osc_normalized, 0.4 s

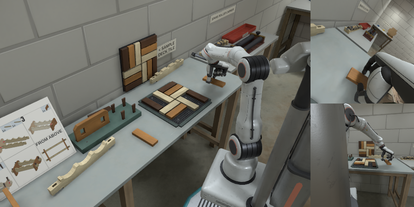R 375 -502 914, 2 -1 -100, -17 -99 1, 21, tips 24 35 156, 24 92 157, 9 63 91, -14 61 81, -31 59 74. Base. Camera 37 882 1787, 38 -70 -61, -88 -48 -1

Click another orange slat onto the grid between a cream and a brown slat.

[0.202, 0.577, -0.001, -0.003, -0.017, -0.080, 0.91, 0.000, 0.000, 0.000, 0.000, 0.000, 0.000, 0.000, 0.004, -0.009, -0.006, 0.004, -0.008, -0.004, 0.004, -0.007, 0.000, 0.000, 0.000]
